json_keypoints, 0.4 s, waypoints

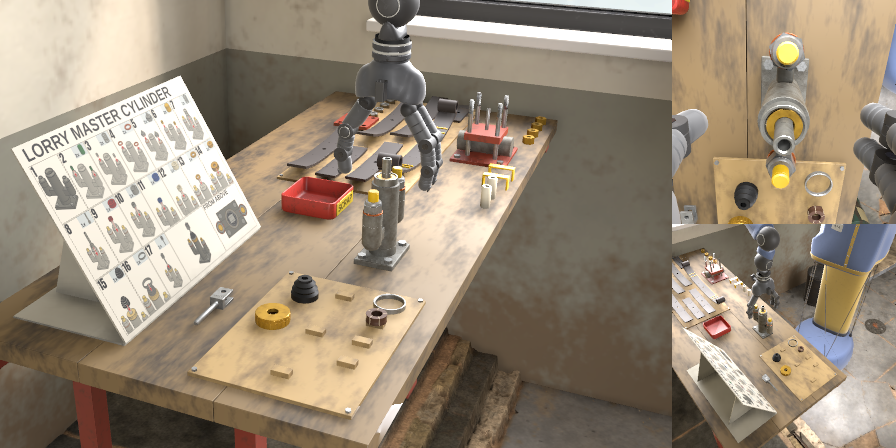R 723 -167 156, -1 -2 -100, -93 36 0, 120, tips 0 -73 180, 15 70 181, -15 70 181. Base. Camera 775 1106 629, 2 -91 -41, -100 -3 2
{"arm": {"points": [724.0, -164.9, 275.9, 788.6, -192.3, 156.0, 658.1, -141.6, 155.8], "thumb": [0.0, -72.7, 180.2], "index": [15.2, 69.7, 180.8], "middle": [-15.2, 70.0, 181.2]}, "base": [0.0, 0.0, 0.000]}

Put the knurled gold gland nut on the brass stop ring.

{"arm": {"points": [723.9, -164.7, 276.7, 803.8, -197.7, 156.9, 642.9, -136.1, 156.5], "thumb": [0.0, -91.3, 176.8], "index": [15.2, 90.9, 178.2], "middle": [-15.2, 90.1, 178.0]}, "base": [-0.4, 0.2, 0.000]}
